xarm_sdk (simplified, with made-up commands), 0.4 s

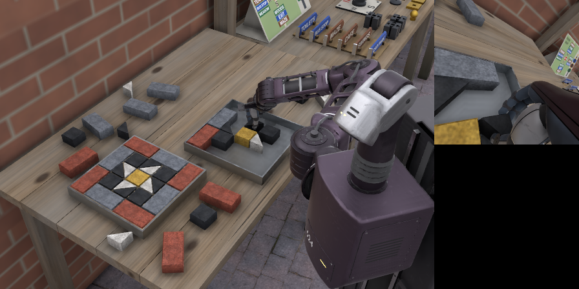R 25 -626 34, 1 0 -100, -9 -100 0, 24, tips 13 20 104, 20 57 105, 5 58 105, -8 35 47, -18 35 43. Base. Camera 478 526 1002, -21 -73 -65, -96 28 0
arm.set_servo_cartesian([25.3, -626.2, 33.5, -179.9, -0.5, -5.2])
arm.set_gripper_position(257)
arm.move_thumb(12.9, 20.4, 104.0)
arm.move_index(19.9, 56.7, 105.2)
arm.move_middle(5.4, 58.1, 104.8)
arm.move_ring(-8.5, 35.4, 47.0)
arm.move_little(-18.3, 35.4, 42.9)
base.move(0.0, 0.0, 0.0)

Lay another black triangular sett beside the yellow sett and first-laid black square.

arm.set_servo_cartesian([25.3, -626.6, 36.7, -179.9, -0.5, -5.3])
arm.set_gripper_position(389)
arm.move_thumb(13.0, 12.2, 104.3)
arm.move_index(19.9, 65.4, 105.3)
arm.move_middle(5.4, 66.2, 105.0)
arm.move_ring(-8.6, 35.5, 46.7)
arm.move_little(-17.8, 35.0, 42.9)
